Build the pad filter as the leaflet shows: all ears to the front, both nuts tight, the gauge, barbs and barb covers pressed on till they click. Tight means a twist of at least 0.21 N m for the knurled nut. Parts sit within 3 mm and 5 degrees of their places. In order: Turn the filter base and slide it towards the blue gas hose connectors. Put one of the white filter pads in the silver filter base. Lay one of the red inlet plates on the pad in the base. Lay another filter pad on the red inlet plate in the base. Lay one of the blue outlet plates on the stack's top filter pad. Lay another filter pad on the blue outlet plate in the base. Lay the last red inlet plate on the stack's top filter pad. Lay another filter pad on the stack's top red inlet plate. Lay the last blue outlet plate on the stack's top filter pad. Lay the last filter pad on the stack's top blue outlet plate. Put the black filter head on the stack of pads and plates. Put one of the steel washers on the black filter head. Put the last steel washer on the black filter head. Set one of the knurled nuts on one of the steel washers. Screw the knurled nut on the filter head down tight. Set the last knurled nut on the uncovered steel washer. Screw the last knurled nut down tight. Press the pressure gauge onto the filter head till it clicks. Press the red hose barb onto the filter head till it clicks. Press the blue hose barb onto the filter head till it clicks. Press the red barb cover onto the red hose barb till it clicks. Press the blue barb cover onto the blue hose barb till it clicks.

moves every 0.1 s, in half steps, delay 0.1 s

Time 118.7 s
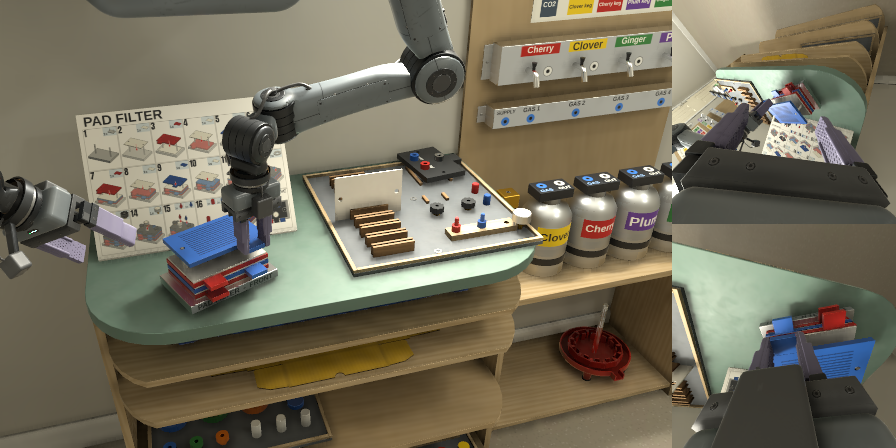C531 R462660496495600506422500437034e543585524 L417624444549573547413543524094e326537441

R501512502
hold
R501504502
hold
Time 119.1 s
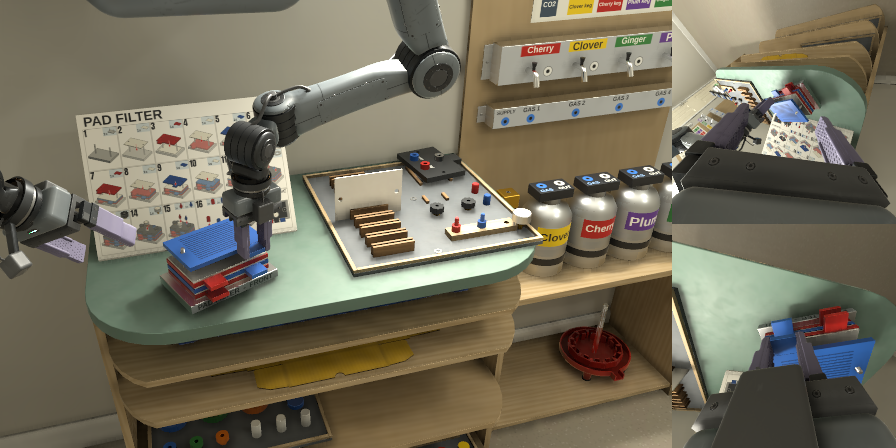C531 R462661497494600505422499437034e541584528 L417624444549573547413543524094e326537441

R501502502
hold
R503500501
R503498501
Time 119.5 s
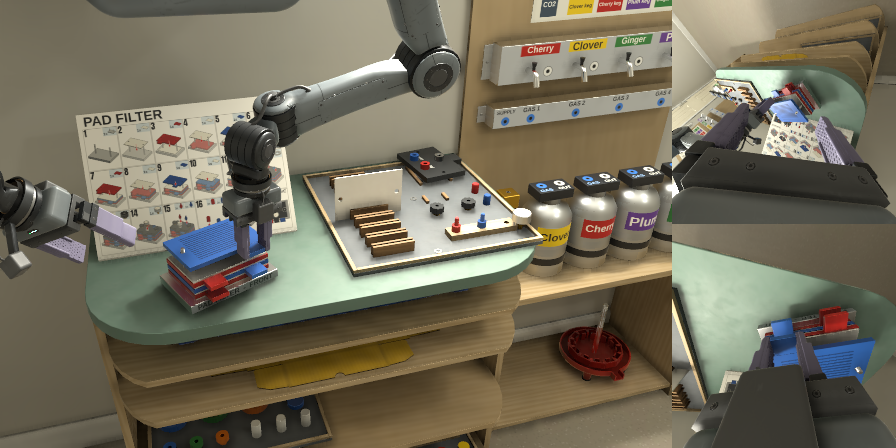C531 R462661497494600505422499437034e541584529 L417624444549573547413543524094e326537441

hold
R502500499
hold
R503500501
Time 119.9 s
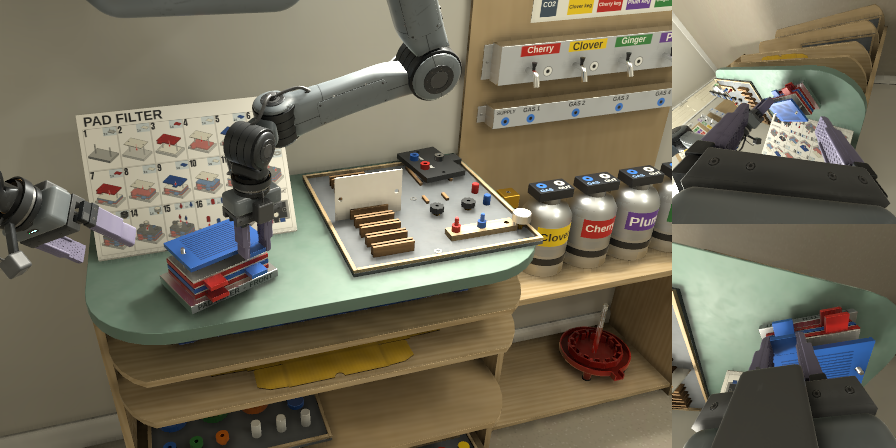C531 R462661496495600506422500437034e541584527 L417624444549573547413543524094e326537441

R500502500
R498502501
R498502501
hold
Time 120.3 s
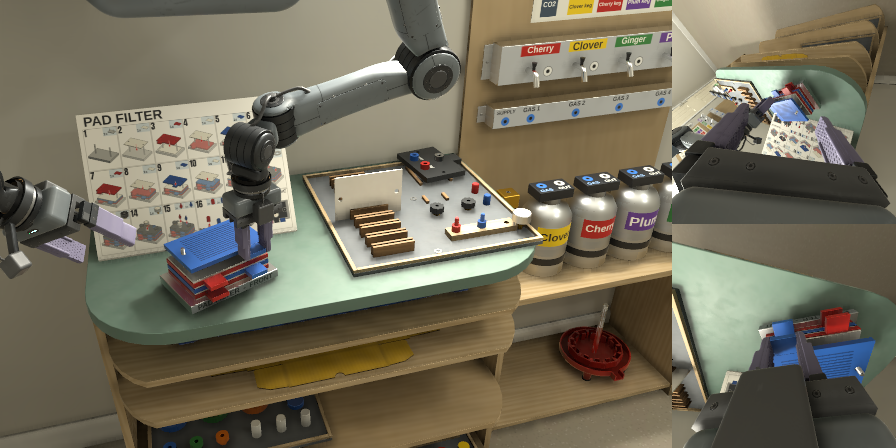C531 R462662497495600506422500437034e541584527 L417624444549573547413543524094e326537441

hold
hold
R500502500
R498508501
R498516501
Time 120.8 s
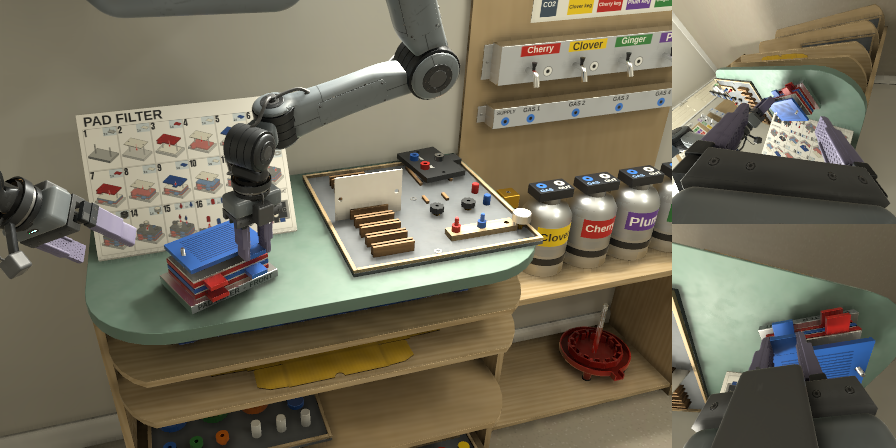C531 R462663496495600506422500437034e541584528 L417624444549573547413543524094e326537441

R498518501
R498516501
R498512501500500500500
hold
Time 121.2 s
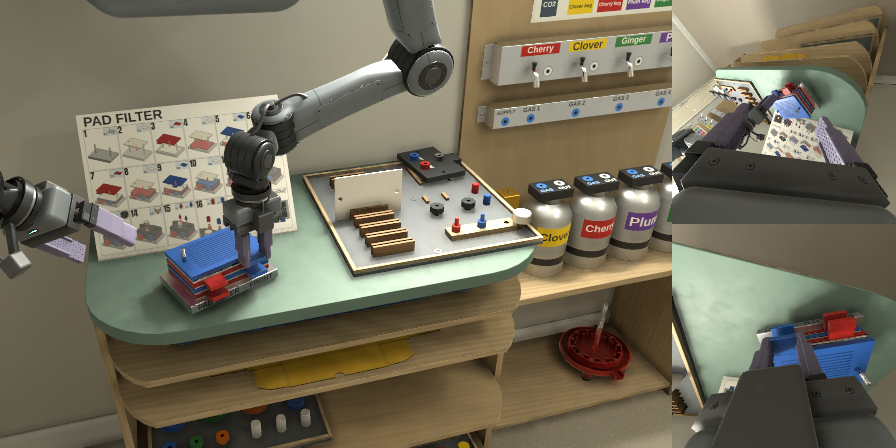C531 R462667497495600506422500437034e538584531 L417624444549573547413543524094e326537441

hold
hold
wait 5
R498500501500500500510
R498500501500500500508
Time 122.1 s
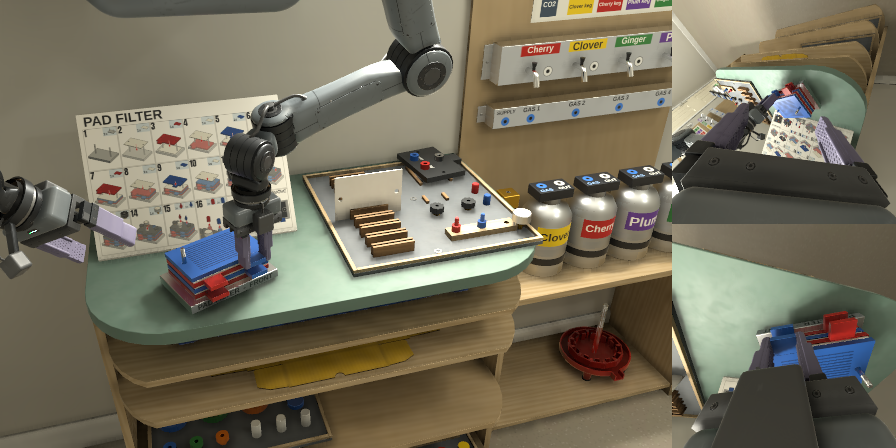C531 R462667497496600506422500437034e538584531 L417624444549573547413543524094e326537441

hold
hold
hold
hold
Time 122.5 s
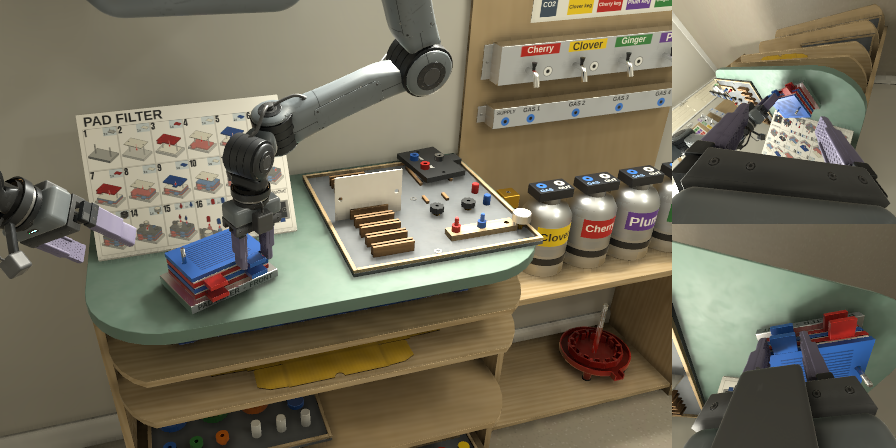C531 R461667497495600506422500437044e538584531 L417624444549573547413543524094e326537441

R500492500
R500476500
R508460495497504499500
R521446489496510500500
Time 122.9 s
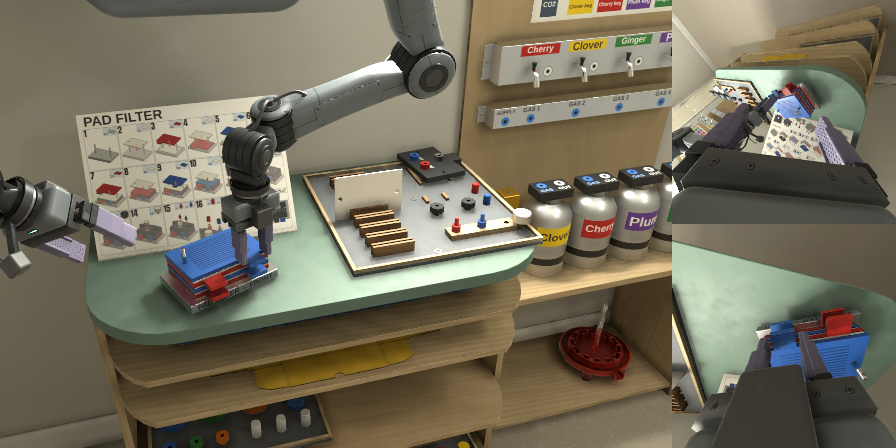C531 R461663497495600505422500437042e539584529 L417624444549573547413543524094e326537441

R535452487491518501484
R544472491488526500500
R548490493487532501500
R547496496485534502500
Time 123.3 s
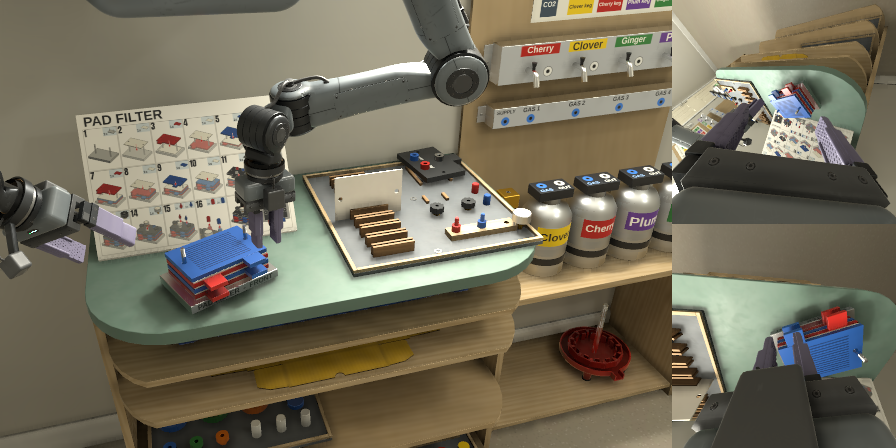C531 R470655494495600498413495451026e552583516 L417624444549573547413543524094e326537441

R549498495485532502500
R548498493485532502500
R546498494485534502500
R547496496485534502500
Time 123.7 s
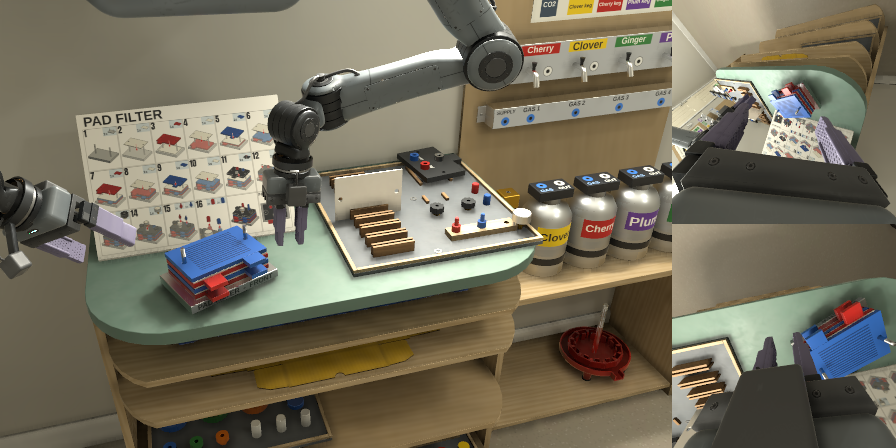C531 R480654493491599489404489475026e565576513 L417624444549573547413543524094e326537441

R549494499487534501500
R551490505487534501500
R552486512489534502500
R554482518490534504500
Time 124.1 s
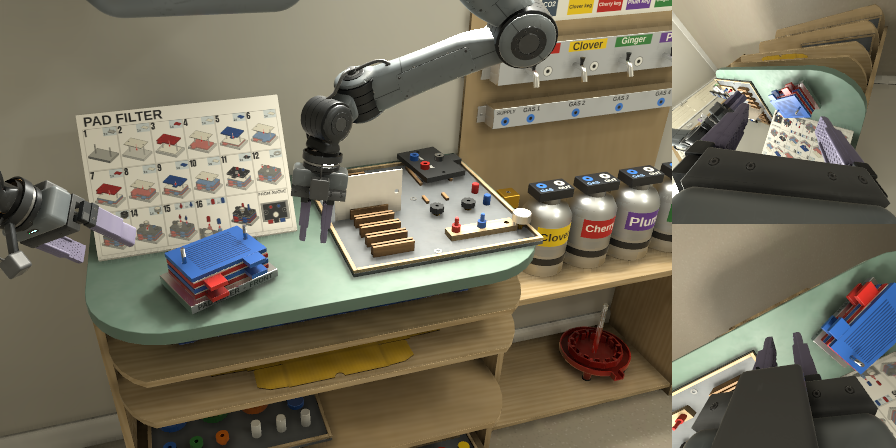C531 R491652493486597482401486502026e576565512 L417624444549573547413543524094e326537441

R556476521492536505500
R557472530493536504500
R557464537494536506500
R556456547494534509500
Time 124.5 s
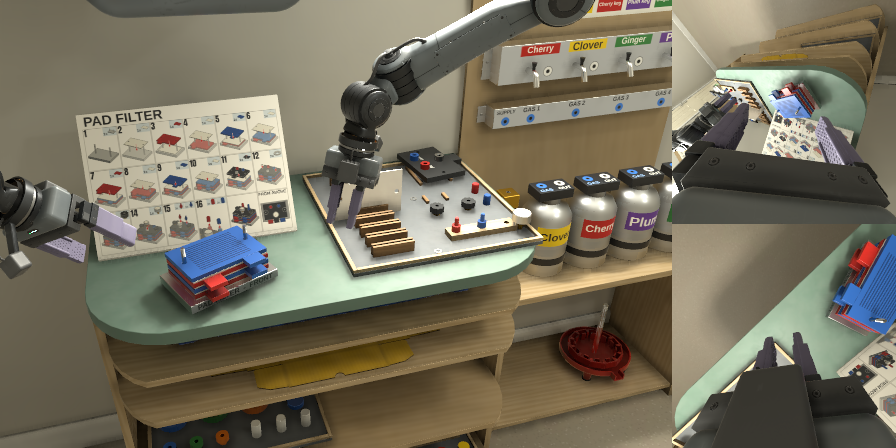C531 R503647499478596481406484530026e588549511 L417624444549573547413543524094e326537441

R554450558492534510500
R546446568491532513500
R538456578490532511500
R532474587488532510500
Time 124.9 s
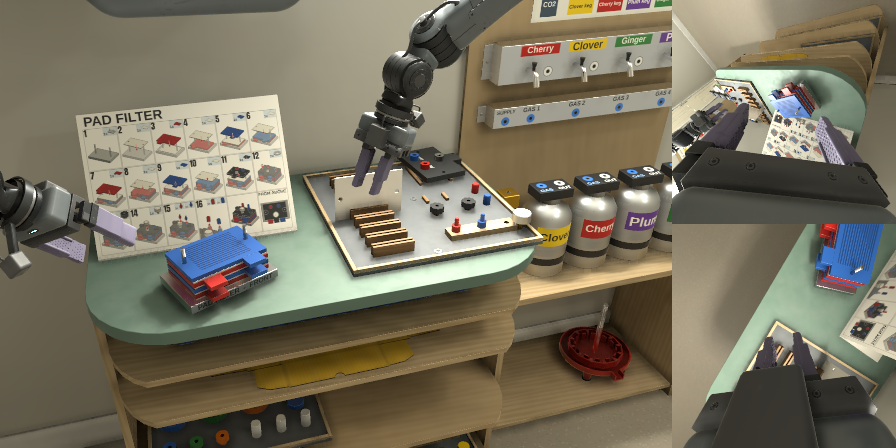C531 R515635512465592482418479554026e597526514 L417624444549573547413543524094e326537441

R520502587485532507500
R509528582485534502500
R492548576485534502500
R477558572482532502500
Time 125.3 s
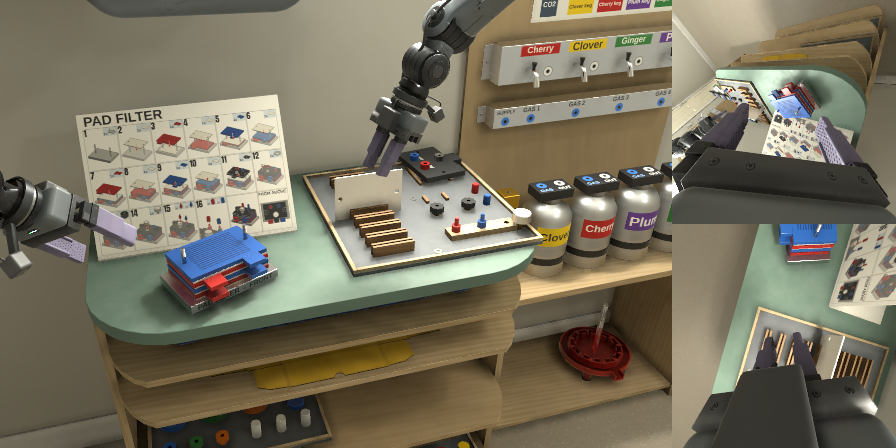C531 R518638531457589483436483575026e597523516 L417624444549573547413543524094e326537441

R465554575482530502500
R455540581482528502500
R467520585482528502500
R488502586485530502500
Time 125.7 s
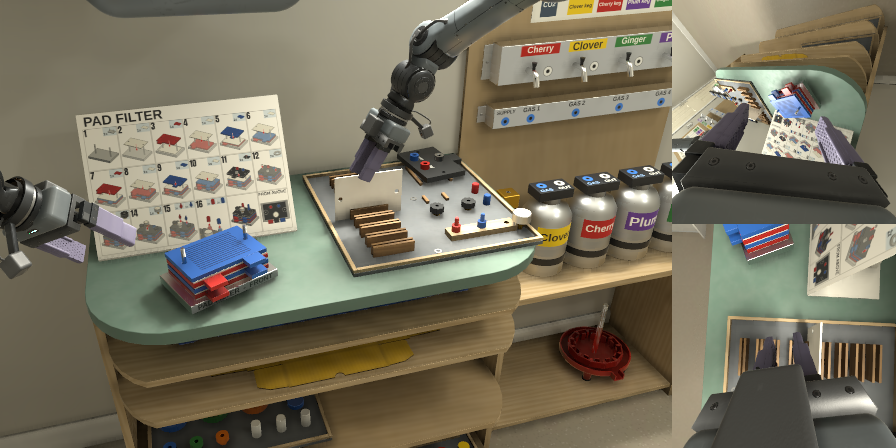C531 R510648548451585481455494589026e590541521 L417624444549573547413543524094e326537441

R509500570489528502500
R515512545494520502500
R511516521498510501500
R504510507
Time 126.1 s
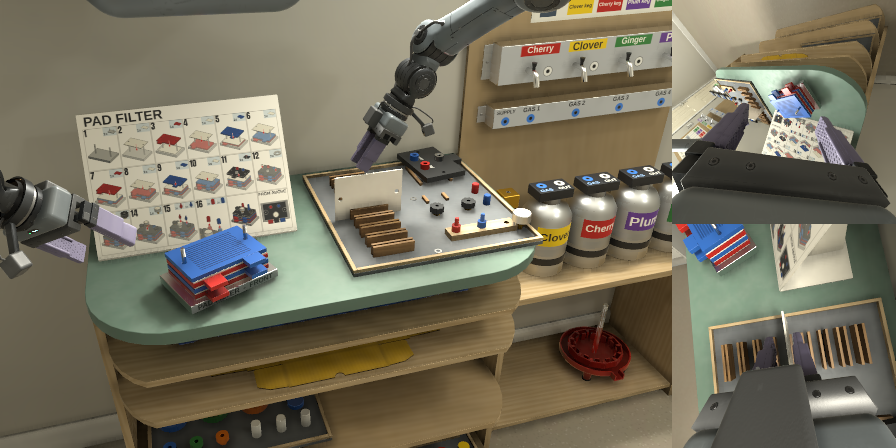C531 R512649561446583484472500596026e586547525 L417624444549573547413543524094e326537441

hold
R500500500
hold
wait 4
R500516500
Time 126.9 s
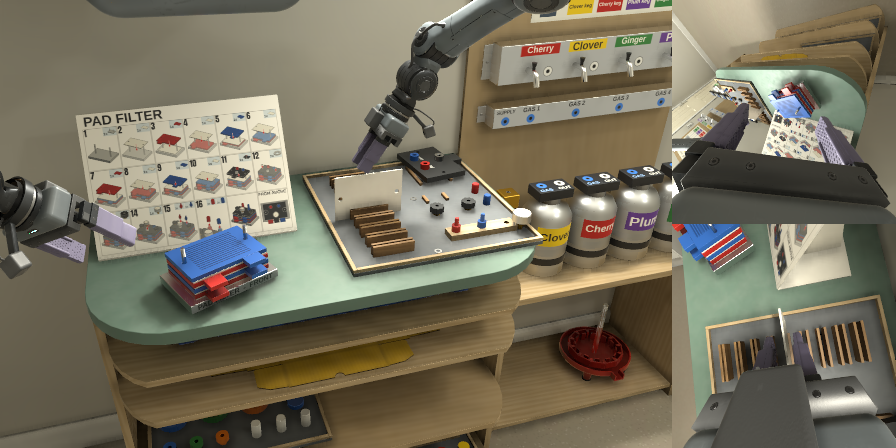C531 R512650562446583485472500596026e586547525 L417624444549573547413543524094e326537441

R500530500
R499534498
R502532499
R502520499
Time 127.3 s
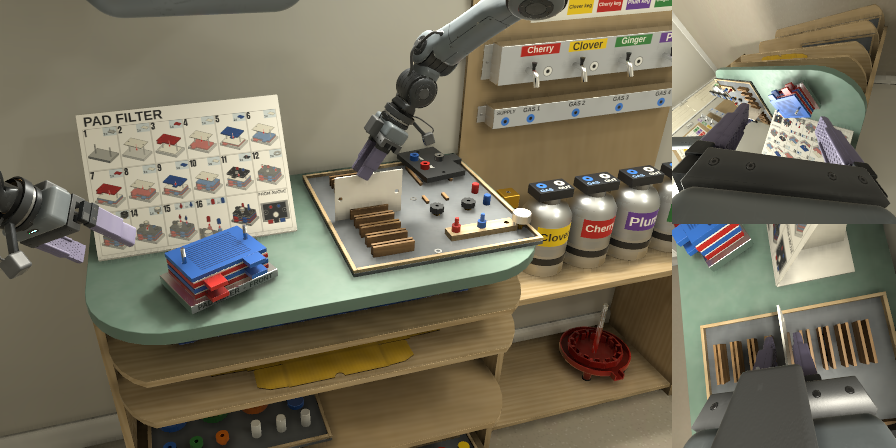C531 R512655562446583485472500596026e584550526 L417624444549573547413543524094e326537441

R500506500
hold
R500500500500500500474
hold
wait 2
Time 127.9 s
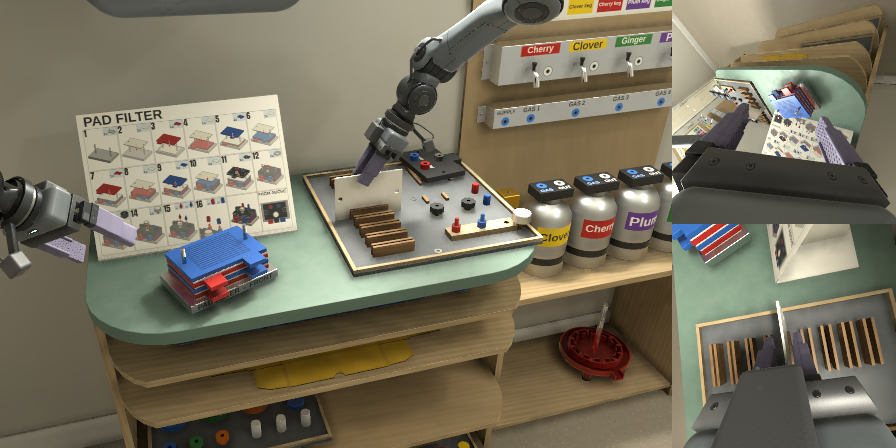C531 R512658561446583484472500596026e583552526 L417624444549573547413543524094e326537441

hold
hold
hold
hold
R498484501
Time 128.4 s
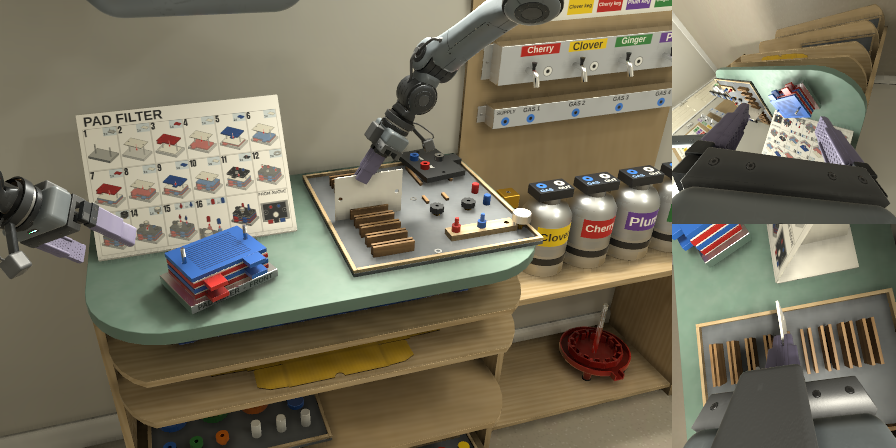C531 R512658561446583484472500596003e583552526 L417624444549573547413543524094e326537441

R500464500502500499500
R503444493511500502500
R506432484520500506500
R508436476527500509500
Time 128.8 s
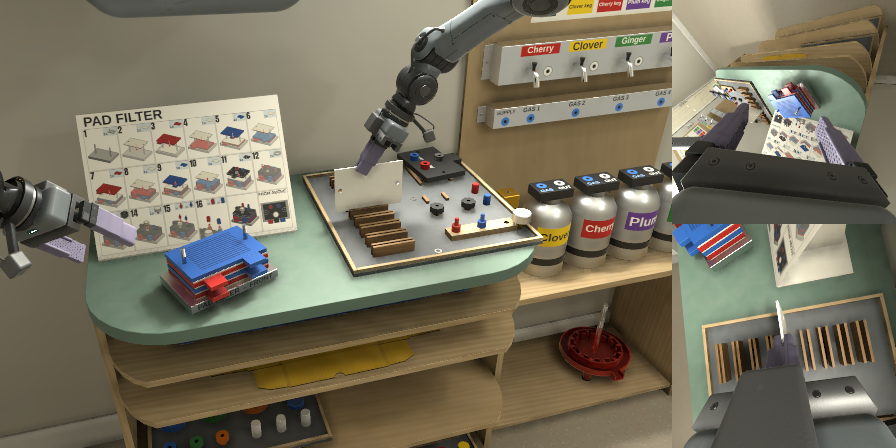C531 R512651561446583487472496596003e587546524 L417624444549573547413543524094e326537441

R507446474532500513500
R506454472535500513500
R506462472536500512500
R503470472536500512500
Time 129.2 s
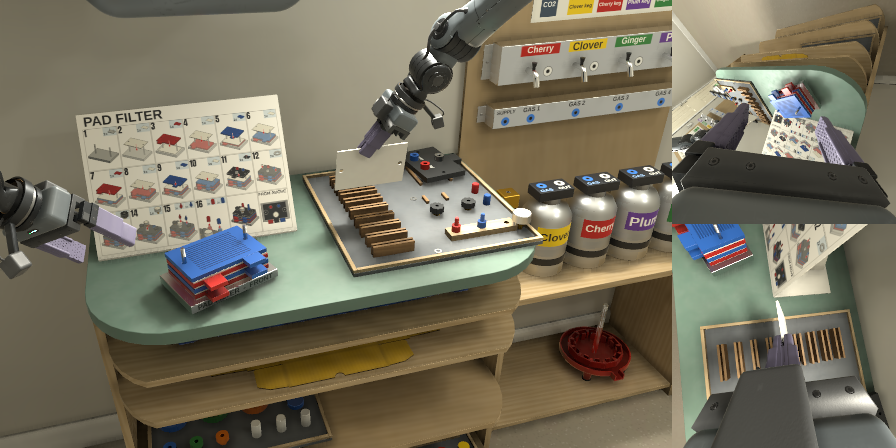C531 R514638555440580506473472592003e596529516 L417624444549573547413543524094e326537441

R497478469536500512500
R477490460535498513500
R456500450533494515500
R436510444531492516500
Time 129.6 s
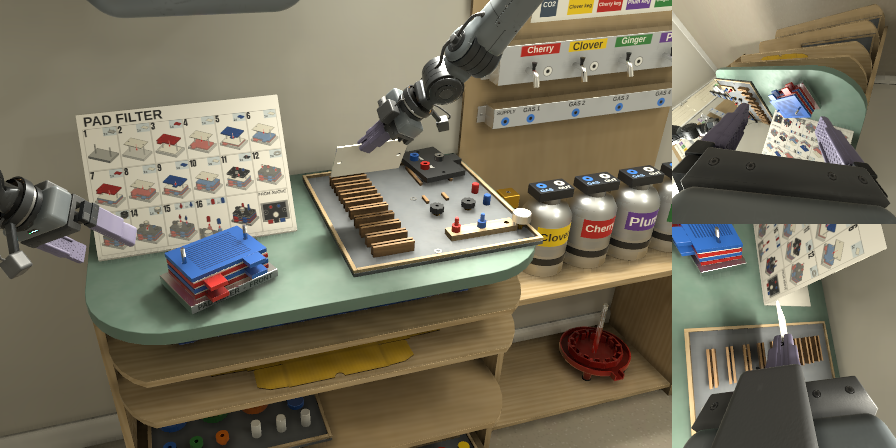C531 R513633548433570526476447581002e598522512 L417625444549573547413543524094e326537441

R424516440531490516500
R416518435531488516500
R416518432530488517500
R418516434530488517500
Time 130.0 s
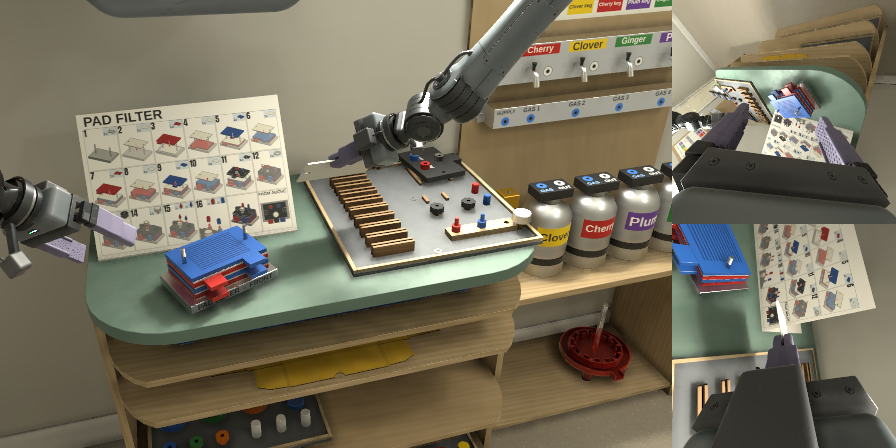C531 R496636535423554535477426563002e594537505 L417624444549573547413543524094e326537441

R418516434530488517500e459580465
R416518432529486515500
R418518434530486514500
R419518433531488516500
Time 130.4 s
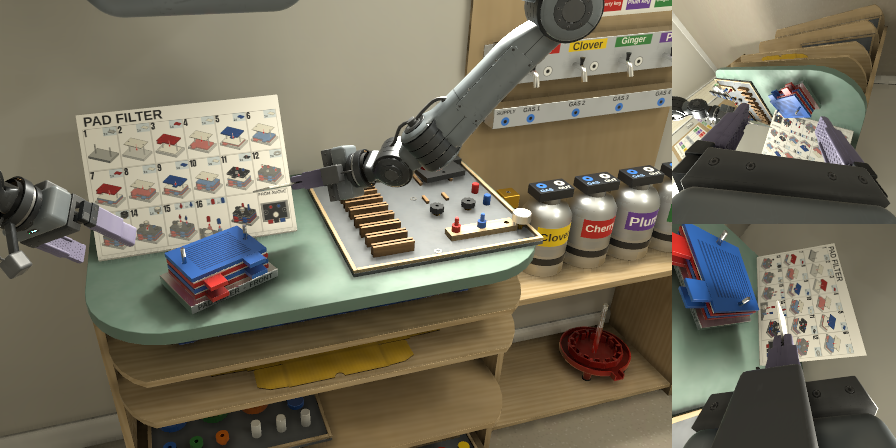C531 R478640520414535537482411543002e585555497 L417624444549573547413543524094e326537441

R418518431530488517500
R419524433529488515500
R423530435527488513500
R428540439525488513500
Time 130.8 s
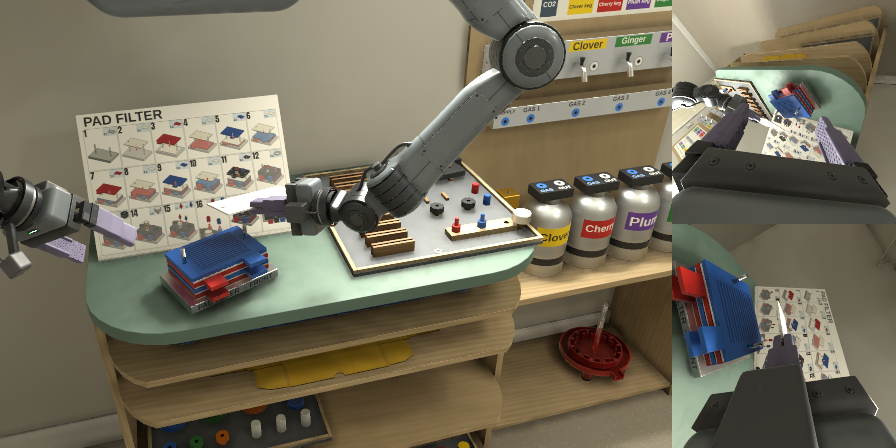C531 R460644506408516535491402519002e571571489 L417624444549573547413543524094e326537441

R438546447522490512500
R455540462517492508500
R472528475510496505500
R488514489504498502500
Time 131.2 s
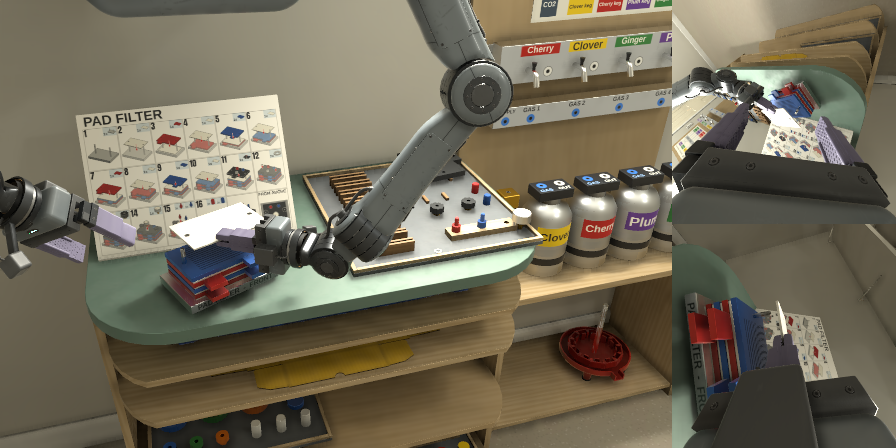C531 R446653494405502530499400502002e553582485 L417624444549573547413543524094e326537441

hold
hold
hold
hold
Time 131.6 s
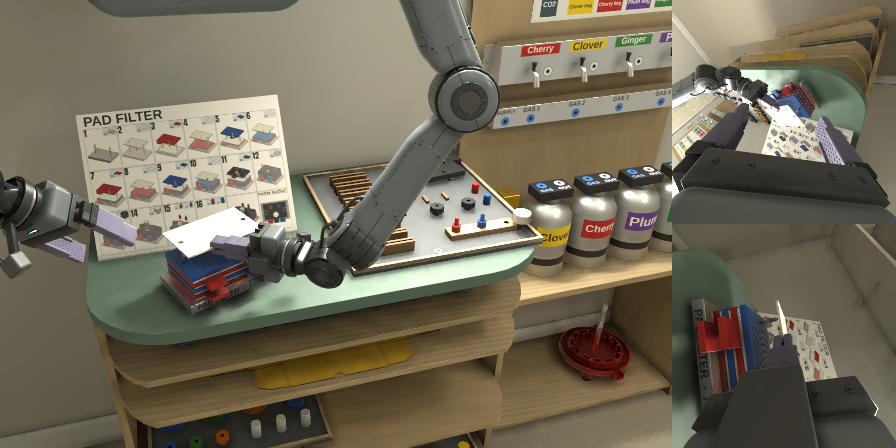C531 R444655493404500529500400500002e550584484 L417624444549573547413543524094e326537441

hold
R502500499
R502502499
hold
hold
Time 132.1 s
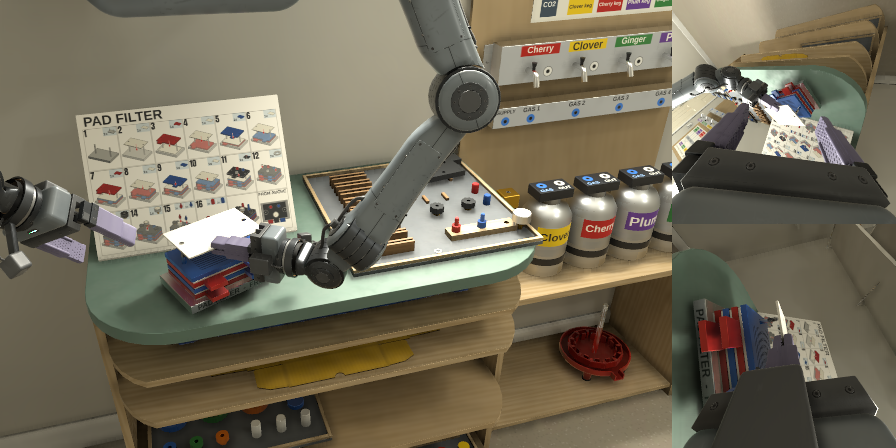C531 R445655493404500529500400500002e550584484 L417624444549573547413543524094e326537441

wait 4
R500502500
R502508499
R500512500
R500514500
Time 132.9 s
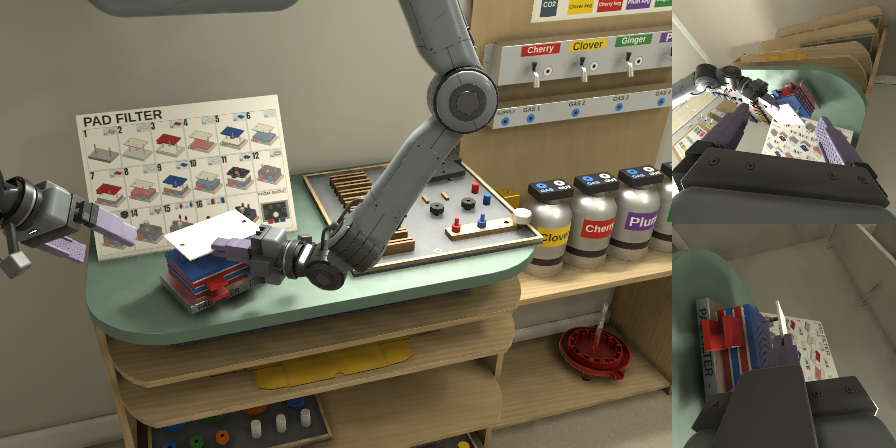C531 R445656493404500529500400500002e549584484 L417624444549573547413543524094e326537441

R500520500502500499500
R500522500
R498518501498500497500
R498510501492500495500
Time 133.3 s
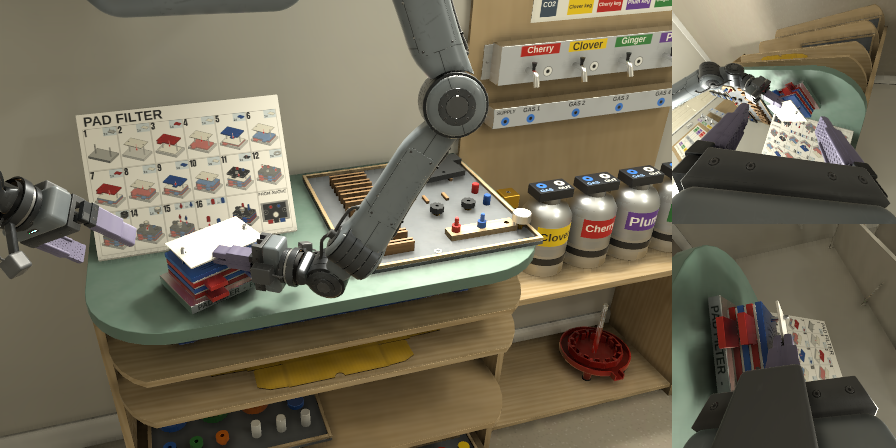C531 R445660493404501529499400500002e546585483 L417624444549573547413543524094e326537441

R501504502486500490500
R501500502483500485500
R501498502482500487500
R500496500488500493500
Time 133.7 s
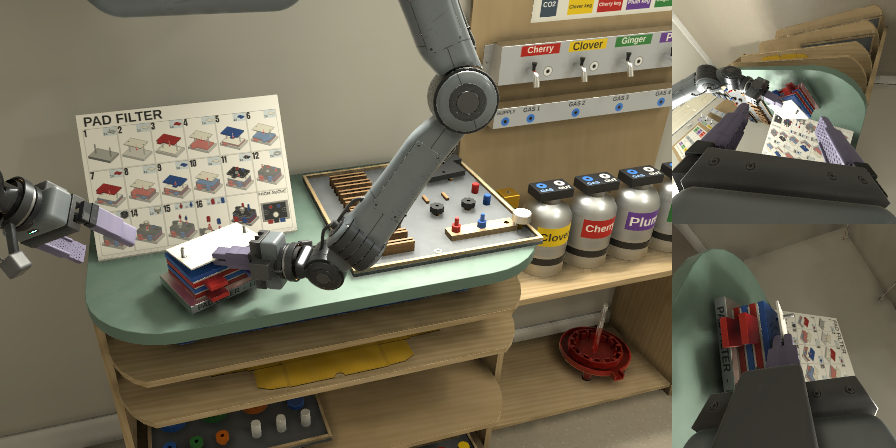C531 R445661493405512529491401510002e549584484 L417625444549573547413543524094e326537441

hold
R500498500
hold
hold
R500500500500500500510
